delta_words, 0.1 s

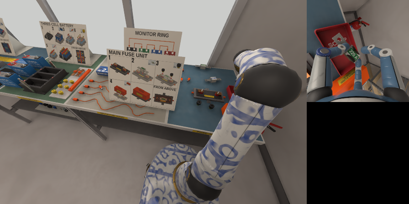R 559 434 443, 67 74 6, 45 -34 -83, 38, tips 0 -32 146, 15 9 142, -27 17 146. Base. Camera 541, 0 79 61, 100 0 0

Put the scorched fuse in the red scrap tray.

R left 1 tipaway 0 close 15t500511497i500499500m511486495 B500500500
